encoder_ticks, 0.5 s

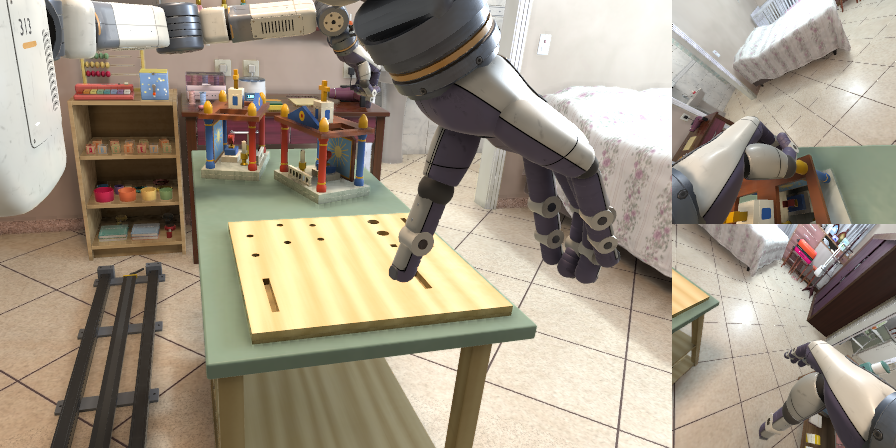R joints 5 110 -2 116 -89 51 -149, 484 -419 287, 0 0 -100, 100 0 0, 96, tips 15 -12 123, 21 106 124, 4 106 125, -13 107 122, -28 104 102. L joints 86 55 -77 62 59 -67 41, 704 511 232, 3 0 -100, -86 -51 -3, 0, tips 37 -63 87, 17 -56 127, 6 -47 88, -11 -45 91, -28 -48 89. Torso joints 672. Base. Camera 294 -704 439, 26 89 -38, 96 -26 5
2105,3301,2021,3367,1038,2625,352,96,15,-12,123,21,106,124,4,106,125,-13,107,122,-28,104,102,3027,2668,1177,2759,2725,1282,2514,0,37,-63,87,17,-56,127,6,-47,88,-11,-45,91,-28,-48,89,672,0,0,2048

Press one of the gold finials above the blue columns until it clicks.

2107,3301,2019,3368,1038,2625,352,96,15,-12,123,21,106,124,4,106,125,-13,107,122,-28,104,102,3037,2671,1182,2758,2728,1271,2505,0,21,-45,80,17,-48,125,6,-43,74,-10,-40,66,-22,-39,59,672,0,0,2048
